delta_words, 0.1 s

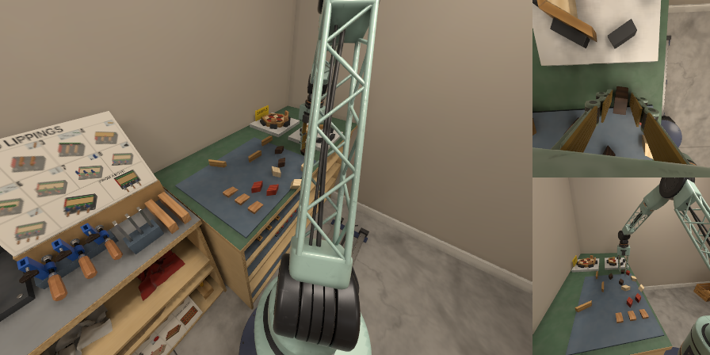R 239 552 905, 0 100 -1, 66 0 -75, 45. Base. Head -52 41. Camera 600, 0 66 75, 100 0 0

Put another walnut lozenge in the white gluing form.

R down 4 tipaway 0 B500500500
